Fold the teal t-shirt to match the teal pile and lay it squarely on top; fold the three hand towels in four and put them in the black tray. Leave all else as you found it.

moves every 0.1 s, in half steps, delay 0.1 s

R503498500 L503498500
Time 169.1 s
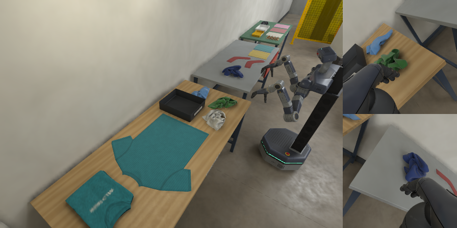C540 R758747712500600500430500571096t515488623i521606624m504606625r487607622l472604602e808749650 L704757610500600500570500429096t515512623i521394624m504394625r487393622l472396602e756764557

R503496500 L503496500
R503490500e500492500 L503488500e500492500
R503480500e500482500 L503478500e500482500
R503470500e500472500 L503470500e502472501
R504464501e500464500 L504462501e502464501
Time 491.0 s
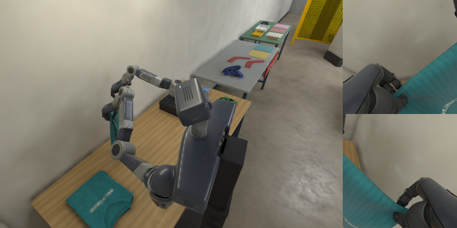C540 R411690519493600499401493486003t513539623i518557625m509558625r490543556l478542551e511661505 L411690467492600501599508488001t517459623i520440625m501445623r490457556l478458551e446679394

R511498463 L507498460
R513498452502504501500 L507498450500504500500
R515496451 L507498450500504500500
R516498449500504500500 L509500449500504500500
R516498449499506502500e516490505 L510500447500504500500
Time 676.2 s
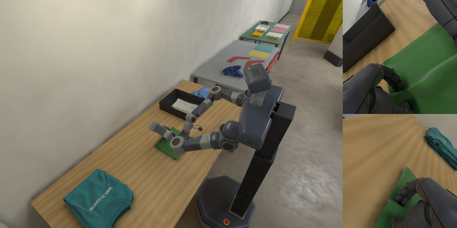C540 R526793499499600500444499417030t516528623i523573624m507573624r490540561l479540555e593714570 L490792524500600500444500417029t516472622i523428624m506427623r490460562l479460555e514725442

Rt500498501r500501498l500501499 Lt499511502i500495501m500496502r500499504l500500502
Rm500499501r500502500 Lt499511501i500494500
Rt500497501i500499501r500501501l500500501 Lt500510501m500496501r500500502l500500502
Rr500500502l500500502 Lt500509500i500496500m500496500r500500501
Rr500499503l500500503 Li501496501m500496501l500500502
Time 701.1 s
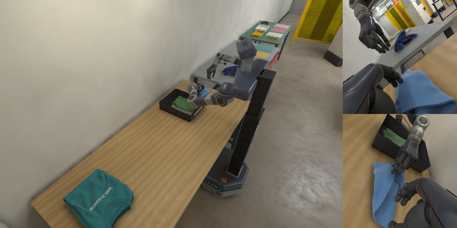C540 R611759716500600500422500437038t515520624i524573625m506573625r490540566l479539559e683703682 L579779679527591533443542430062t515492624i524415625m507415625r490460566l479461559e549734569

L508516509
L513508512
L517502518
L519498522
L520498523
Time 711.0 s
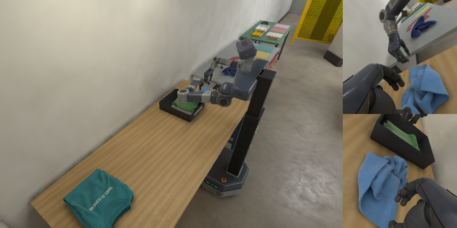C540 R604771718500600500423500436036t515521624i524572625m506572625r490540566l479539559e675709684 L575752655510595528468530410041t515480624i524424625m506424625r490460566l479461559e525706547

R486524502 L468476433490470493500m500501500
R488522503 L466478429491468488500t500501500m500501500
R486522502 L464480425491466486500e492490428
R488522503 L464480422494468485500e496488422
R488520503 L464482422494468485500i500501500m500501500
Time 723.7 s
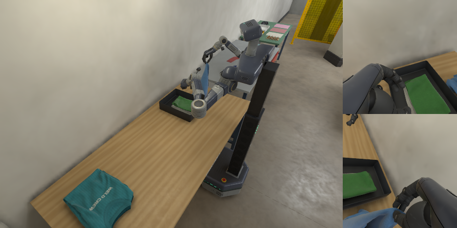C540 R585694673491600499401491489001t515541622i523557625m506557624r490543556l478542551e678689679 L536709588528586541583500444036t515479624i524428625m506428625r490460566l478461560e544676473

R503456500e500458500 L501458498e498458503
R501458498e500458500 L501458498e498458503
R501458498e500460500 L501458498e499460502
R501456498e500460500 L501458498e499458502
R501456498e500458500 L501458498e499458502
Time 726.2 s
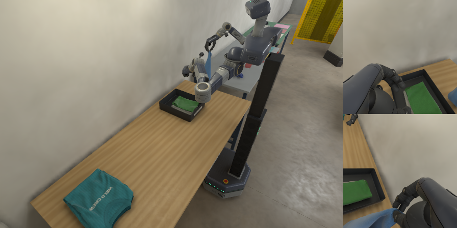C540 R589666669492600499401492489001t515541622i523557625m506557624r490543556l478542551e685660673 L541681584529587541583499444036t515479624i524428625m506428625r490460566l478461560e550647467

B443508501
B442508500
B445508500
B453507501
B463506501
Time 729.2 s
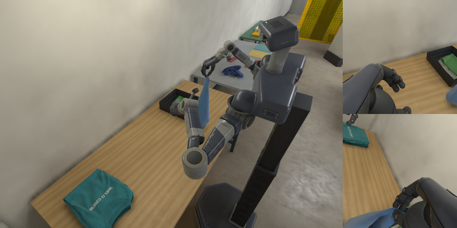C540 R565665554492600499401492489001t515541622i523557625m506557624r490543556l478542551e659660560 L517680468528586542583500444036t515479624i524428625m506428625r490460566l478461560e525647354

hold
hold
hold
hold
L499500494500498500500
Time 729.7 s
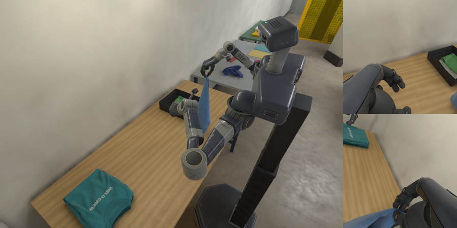C540 R564665553491600499401491489001t515541622i523557625m506557624r490543556l478542551e658659559 L516680468528587541583500444036t515479624i524428625m506428625r490460566l478461560e524647353

hold
hold
hold
L504498501
L503498500
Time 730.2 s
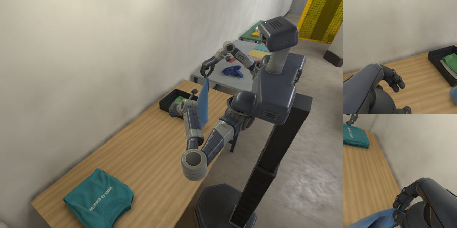C540 R564665553492600499401492489001t515541622i523557625m506557624r490543556l478542551e658659559 L516680467528587542583500445036t515479624i524428625m506428625r490460566l478461560e524647353

hold
hold
hold
hold
hold
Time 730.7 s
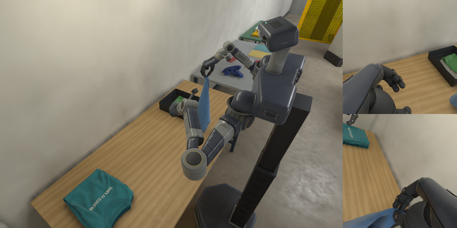C540 R564665553492600499401491489001t515541622i523557625m506557624r490543556l478542551e658659559 L516680467528587542583500445036t515479624i524428625m506428625r490460566l478461560e524647353

hold
hold
hold
hold
hold
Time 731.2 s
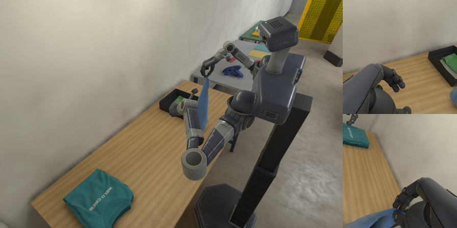C540 R564665553492600499401491489001t515541622i523557625m506557624r490543556l478542551e658659559 L516680468528587542583500445036t515479624i524428625m506428625r490460566l478461560e524647353

hold
hold
hold
hold
hold
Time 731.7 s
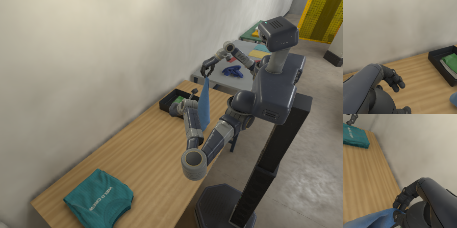C540 R564665553492600499401491489001t515541622i523557625m506557624r490543556l478542551e658659559 L516680467528587542583500445036t515479624i524428625m506428625r490460566l478461560e524647353

hold
hold
hold
hold
hold
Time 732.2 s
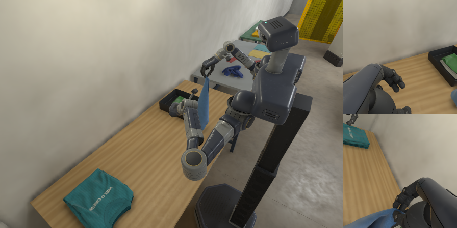C540 R564665553492600499401491489001t515541622i523557625m506557624r490543556l478542551e658659559 L516680467528587542583500445036t515479624i524428625m506428625r490460566l478461560e524647353

hold
hold
hold
hold
hold
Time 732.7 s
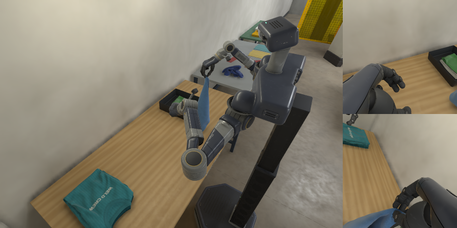C540 R564665553492600499401491489001t515541622i523557625m506557624r490543556l478542551e658659559 L516680468528587542583500445036t515479624i524428625m506428625r490460566l478461560e524647353

hold
hold
hold
hold
hold
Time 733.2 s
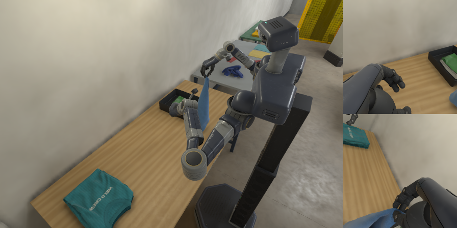C540 R564665553492600499401491489001t515541622i523557625m506557624r490543556l478542551e658659559 L516680468528587542583500445036t515479624i524428625m506428625r490460566l478461560e524647353

hold
hold
hold
hold
hold
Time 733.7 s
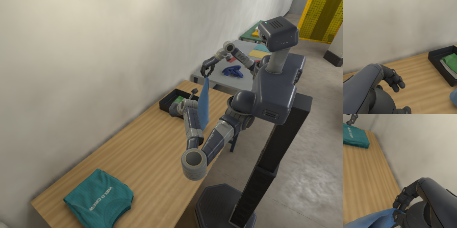C540 R564665553492600499401491489001t515541622i523557625m506557624r490543556l478542551e658659559 L516680467528587542583500445036t515479624i524428625m506428625r490460566l478461560e524647353

hold
hold
hold
hold
hold
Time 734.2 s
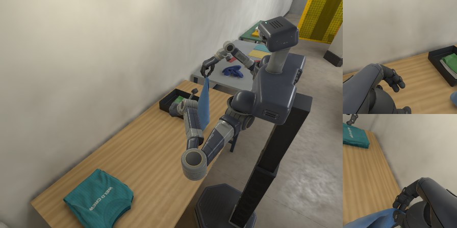C540 R564665553492600499401491489001t515541622i523557625m506557624r490543556l478542551e658659559 L516680468528587542583500445036t515479624i524428625m506428625r490460566l478461560e524647353

hold
hold
hold
hold
hold
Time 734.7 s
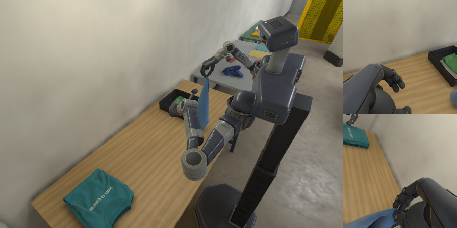C540 R564665553492600499401491489001t515541622i523557625m506557624r490543556l478542551e658659559 L516680468528587542583500445036t515479624i524428625m506428625r490460566l478461560e524647353

hold
hold
hold
hold
hold
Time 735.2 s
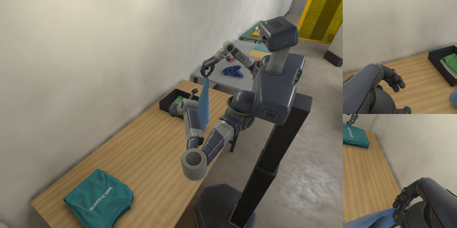C540 R564665553492600499401491489001t515541622i523557625m506557624r490543556l478542551e658659559 L516680468528587542583500445036t515479624i524428625m506428625r490460566l478461560e524647353

hold
hold
hold
hold
hold
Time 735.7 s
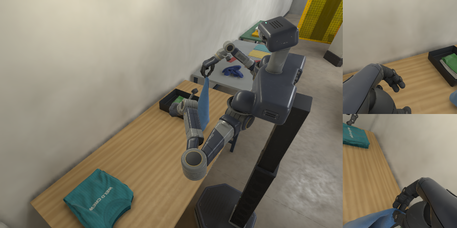C540 R564665553492600499401491489001t515541622i523557625m506557624r490543556l478542551e658659559 L516680467528587542583500445036t515479624i524428625m506428625r490460566l478461560e524647353

hold
hold
hold
hold
hold
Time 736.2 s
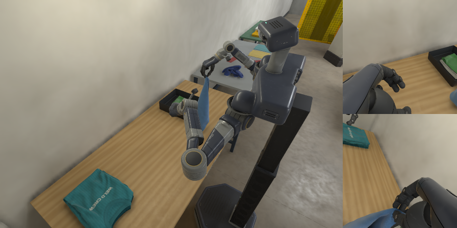C540 R564665553492600499401491489001t515541622i523557625m506557624r490543556l478542551e658659559 L516680468528587542583500445036t515479624i524428625m506428625r490460566l478461560e524647353

hold
hold
hold
hold
hold
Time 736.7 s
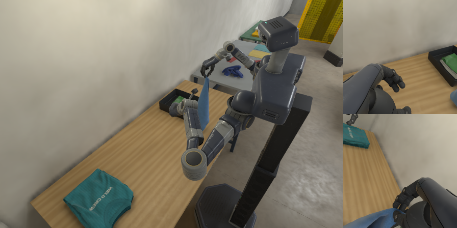C540 R564665553492600499401491489001t515541622i523557625m506557624r490543556l478542551e658659559 L516680468528587542583500445036t515479624i524428625m506428625r490460566l478461560e524647353

R500498497500508500500 L501504496
R497496498500516500500 L498508493503500500500
R497496498500520500500 L497510490504500498500
R497496498500522500500t502514495 L499512492
R497496498500524500500 L496512492504500498500
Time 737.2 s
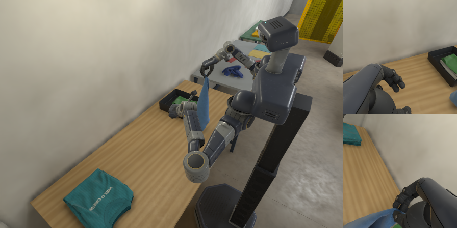C540 R563665553492600500400492499001t515541622i523557625m506557624r490543556l478542551e658659559 L515682467529586543583500445036t515479624i524428625m506428625r490460566l478461560e526648351

R494496498500524500500 L496514492
R494496498501524498500m499492497 L496514492504500498500
R494498498501526498500 L494514491504500498500
R495498496500526500500e491480508 L494516491504500498500
R495496496500528500500t503515494 L494518491504500498500
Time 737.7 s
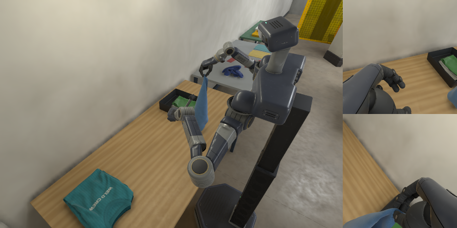C540 R561665553493600502403493525001t514541623i523557625m506557625r490543556l478542551e656656561 L513686465530584546583500445036t515479624i524428625m506428625r490460566l478461560e530652349

R494496498500528500500 L496518489
R494498498498530499500 L494518488502500497500
R494498498498530499500 L493520490505500496500
R494498498501530498500 L492522491504500498500
R492498497501532498500 L493522490504500498500
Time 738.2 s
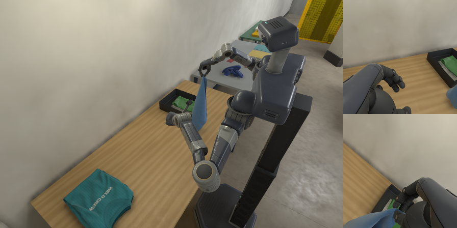C540 R559664553494600503414494551001t513541623i523557625m506557625r490543556l478542551e651650564 L511692462533581549583500445036t515479624i524428625m506428625r490460566l478461560e535655346

R492498497500532500500i499490497e463472512 L491522488504500498500e512504494
R494496498498534499500e463470509 L493524490505500496500e511504496
R494498498498534499500 L491524488505500496500
R492500497498534499500m500491496 L490524487505500496500
R492500497498534499500t504516494e458464506 L490526487505500496500
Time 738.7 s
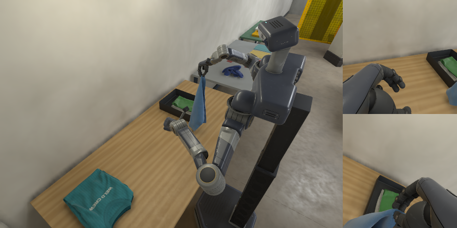C540 R556664552496600503435495575001t513540623i524556625m506557625r490543556l478542551e641644566 L508699460535578552583500444036t515479624i524428625m506428625r490460566l478461560e539658344

R494498498498534499500e468448506 L487528488505500496500
R494498498498534499500i498490496e465446503 L487528488505500496500
R492500497498534499500e463448499 L488528486507500498500
R494500498498534499500e461452495 L487530488507500498500
R493500500498536499500e462452494 L487530488505500496500
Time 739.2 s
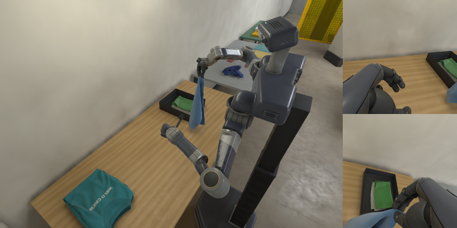C540 R554664552499600503463497593001t513540623i524555625m507557625r490543556l478542551e631631567 L504706457538573557583500444036t515479624i524428625m506428625r490460566l478461560e544663344

R492500497497536500500e462456491 L487532490505500496500
R492500497497534500500e460460487 L488534493505500496500
R492502497498534499500e461458485 L489534494505500496500
R492502494498534499500e464460485 L491534496506500495500
R492506491498530499500e464470485 L493536500506500495500
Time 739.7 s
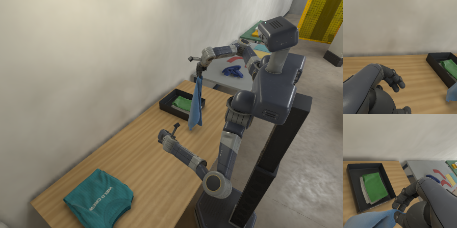C540 R551665552500600501496499600001t512540623i524555625m507557625r490543556l478542551e620619565 L500716455541569560583500444036t515479624i524428625m506428625r490460566l478461560e548672347

R488524489498516499500e470480487 L492542501508500496500
R486544485e471490488 L493548502509500494500
R483562480499500502500e468498489 L495548504510500493500
R481568476e462500487 L496548505510500493500
R482562471e458500483 L495544506509500494500
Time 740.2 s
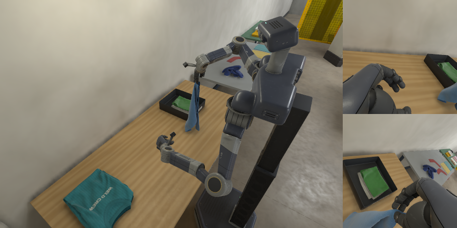C540 R546677547500600500507500600001t512540623i524555625m507557625r490543556l478542551e611614561 L498728456545560566583500444036t515479624i524428625m506428625r490460566l478461560e552683354

R481552468e455512483 L497538508508500496500
R479546464e452528484 L500532510505498496500
R477542460e450528480 L504530515505500496500
R477536457 L504526515505500496500
R475532456 L505524516505500496500
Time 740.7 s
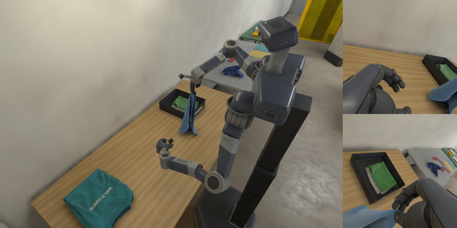C540 R540691538500600500506500600001t512540623i524555625m507557625r490543556l478542551e599618556 L497738459548553570583500444036t515479624i524428625m506428625r490460566l478461560e554691362

R475526456 L508520513505500496500
R477520457 L510518513505500496500
R477516460 L510514510505498496500
R477514460e461512468 L508512509504498498500
R477512460e463510467 L508512509504500498500
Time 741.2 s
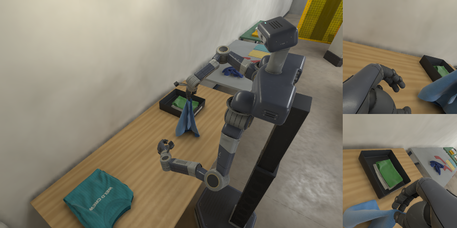C540 R532697526500600500507500600001t512540623i524555625m507557625r490543556l478542551e587625549 L499743463549548573583500444036t515479624i524428625m506428625r490460566l478461560e555696368

R477510460e464510465 L508512509504500498500
R479508462 L508508509504500498500
R479506464 L508506506504500498500
R481502466 L508506506504500498500
R483500467 L508504506504500498500
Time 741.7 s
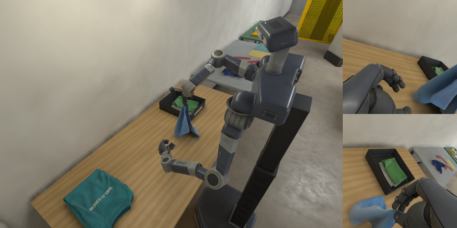C540 R525700517500600500507500600001t512540623i524555625m507557625r490543556l478542551e578628541 L500746465550544575583500444036t515479624i524428625m506428625r490460566l478461560e556698372

R490500480 L506500505
hold
hold
hold
hold
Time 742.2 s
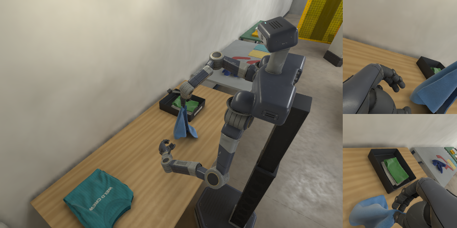C540 R522700512500600500506500600001t512540623i524555625m507557625r490543556l478542551e574629537 L501747466550542575583500444036t515479624i524428625m506428625r490460566l478461560e556699373

hold
R505498504
L504498501
hold
hold
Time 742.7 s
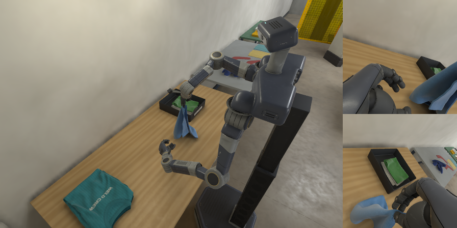C540 R523700513500600500506500600001t512540623i524555625m507557625r490543556l478542551e575629537 L501747466550542575583500444036t515479624i524428625m506428625r490460566l478461560e557699373

L503498500
hold
hold
hold
hold
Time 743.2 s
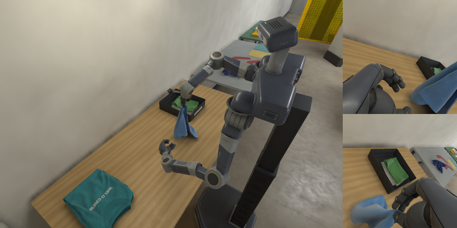C540 R523700513500600500506500600001t512540623i524555625m507557625r490543556l478542551e575629537 L501747466550542575583500444036t515479624i524428625m506428625r490460566l478461560e557699373

hold
hold
hold
hold
hold
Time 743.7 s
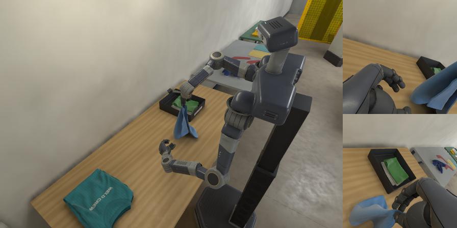C540 R523700513500600500506500600001t512540623i524555625m507557625r490543556l478542551e575629537 L501747466550542575583500444036t515479624i524428625m506428625r490460566l478461560e557699373

hold
hold
hold
hold
hold
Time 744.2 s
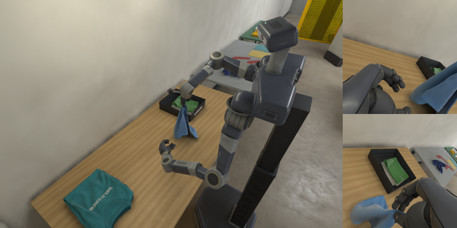C540 R523700513500600500506500600001t512540623i524555625m507557625r490543556l478542551e575629537 L501747466550542575583500444036t515479624i524428625m506428625r490460566l478461560e557699373

hold
hold
hold
hold
hold
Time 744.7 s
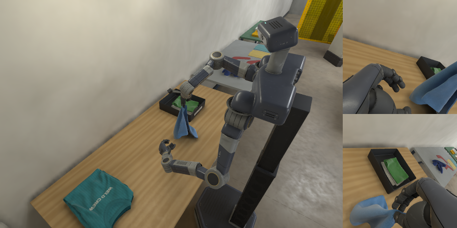C540 R523700513500600500506500600001t512540623i524555625m507557625r490543556l478542551e575629537 L501747466550542575583500444036t515479624i524428625m506428625r490460566l478461560e557699373

hold
hold
hold
hold
hold
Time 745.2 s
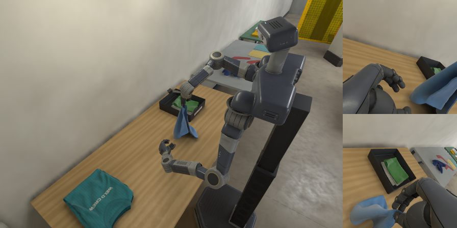C540 R523700513500600500506500600001t512540623i524555625m507557625r490543556l478542551e575629537 L501747466550542575583500444036t515479624i524428625m506428625r490460566l478461560e557699373

hold
hold
hold
hold
hold
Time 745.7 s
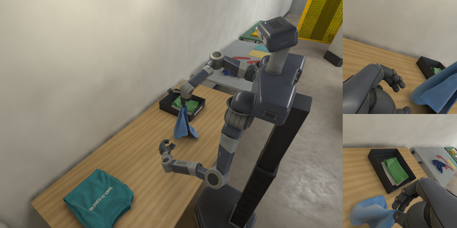C540 R523700513500600500506500600001t512540623i524555625m507557625r490543556l478542551e575629537 L501747466550542575583500444036t515479624i524428625m506428625r490460566l478461560e557699373

hold
hold
hold
hold
hold
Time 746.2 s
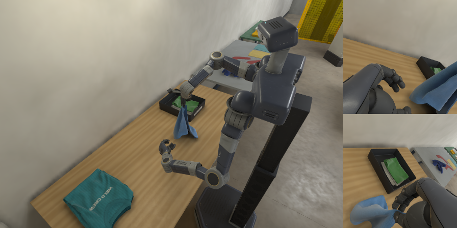C540 R523700513500600500506500600001t512540623i524555625m507557625r490543556l478542551e575629537 L501747466550542575583500444036t515479624i524428625m506428625r490460566l478461560e557699373

hold
hold
hold
hold
hold
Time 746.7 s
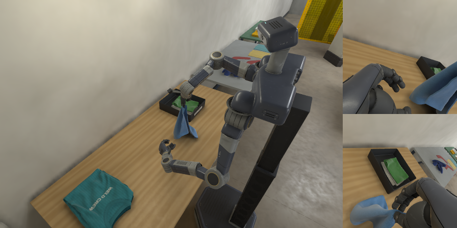C540 R523700513500600500506500600001t512540623i524555625m507557625r490543556l478542551e575629537 L501747466550542575583500444036t515479624i524428625m506428625r490460566l478461560e557699373

hold
hold
hold
hold
hold
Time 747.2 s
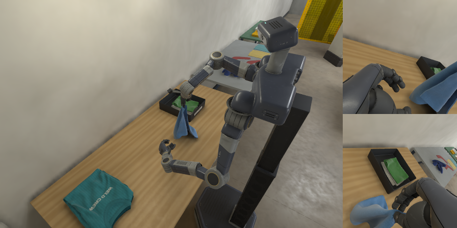C540 R523700513500600500506500600001t512540623i524555625m507557625r490543556l478542551e575629537 L501747466550542575583500444036t515479624i524428625m506428625r490460566l478461560e557699373

hold
hold
hold
hold
hold
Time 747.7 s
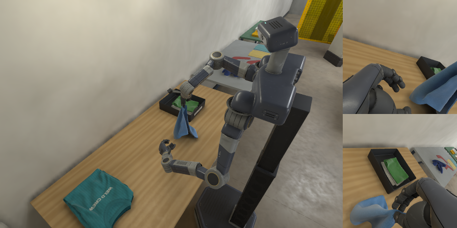C540 R523700513500600500506500600001t512540623i524555625m507557625r490543556l478542551e575629537 L501747466550542575583500444036t515479624i524428625m506428625r490460566l478461560e557699373

hold
hold
hold
hold
hold
